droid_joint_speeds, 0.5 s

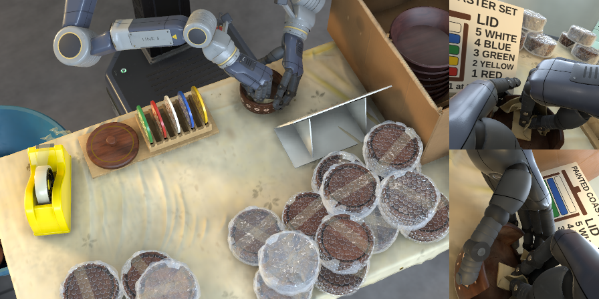R joints 31 55 -78 95 36 -58 7, 550 -17 26, 29 -3 -96, 65 74 17, 0, tips 21 41 123, 24 51 126, 5 36 119, -10 44 55, -22 42 51. L joints -1 16 -3 97 45 -65 20, 520 6 40, -2 -82 -57, -100 5 -3, 96, tips 18 4 125, 30 -127 113, 4 -117 122, -12 -114 118, -28 -99 105. Torso joints 425. Camera 1363 -508 1408, -46 22 -86, 46 89 -2

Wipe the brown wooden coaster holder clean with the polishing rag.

[-0.34, 0.15, 0.24, -0.20, 0.22, -0.77, 0.66, 1.00, 0.000, -0.001, 0.002, 0.000, 0.002, 0.002, 0.000, 0.001, 0.002, 0.000, 0.000, 0.000, 0.000, 0.000, 0.000, 0.00, 0.00, 0.00, 0.00, 0.00, 0.00, 0.00, 0.01, 0.000, 0.000, 0.000, 0.002, -0.002, -0.002, 0.000, 0.000, 0.000, 0.000, 0.000, 0.000, 0.000, 0.000, 0.000, 0.001]
